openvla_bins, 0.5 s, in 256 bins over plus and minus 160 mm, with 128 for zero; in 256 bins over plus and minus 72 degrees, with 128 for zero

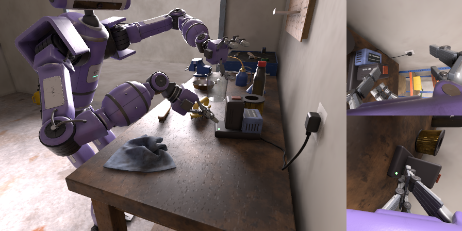R 148 5 803, 82 47 32, 56 -78 -28, 0. L 250 -199 813, 43 57 -70, 3 -79 -61, 128. Camera 424, -2 -91 -42

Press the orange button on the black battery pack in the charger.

128 128 127 128 128 128 1 123 155 142 133 105 187 255
